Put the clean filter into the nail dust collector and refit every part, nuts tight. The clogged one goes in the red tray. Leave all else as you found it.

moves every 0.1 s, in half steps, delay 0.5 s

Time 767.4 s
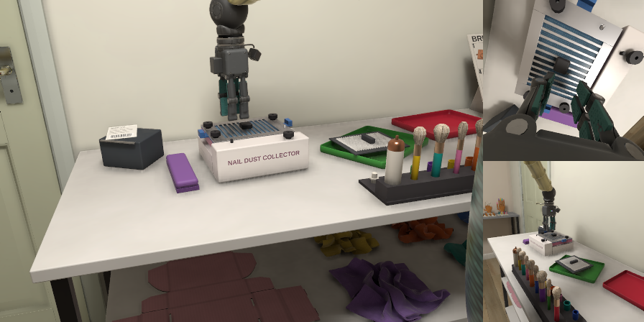C522 R487563496501600500513499401042e563441430

hold
R500502500
hold
R500500500502500500500
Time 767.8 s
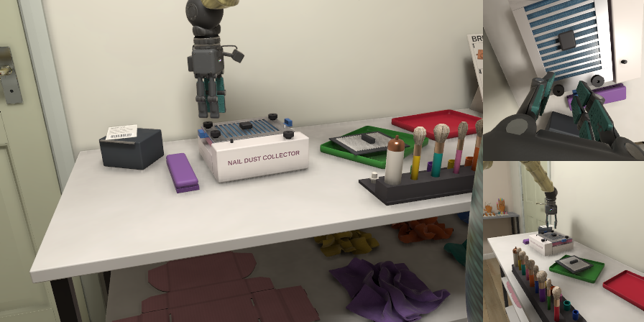C522 R476564502501600500463500407042e557451434

hold
hold
hold
R500508502500500500490
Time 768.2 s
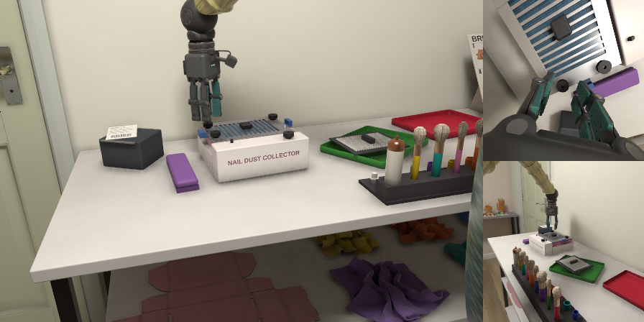C522 R475566503500600500456500410042e556452435

R497518504
R498522502
R500520500
R502512500
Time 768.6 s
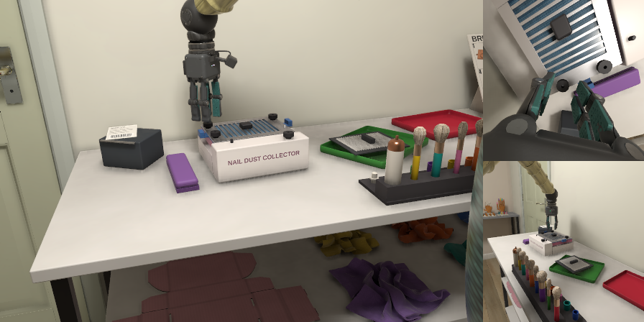C522 R475566503500600500456500410042e556452434

R500504500
hold
R500500500500500500482
hold
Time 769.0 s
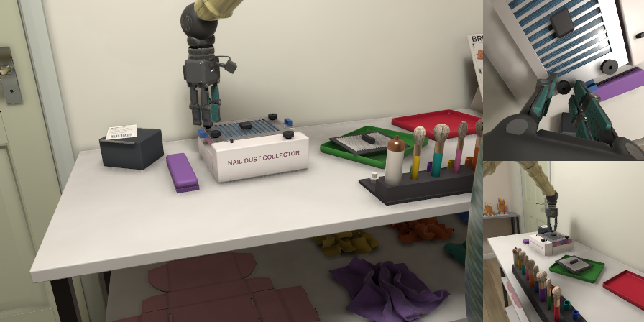C522 R474571503500600500456500410032e555455435

R500500500
hold
hold
hold
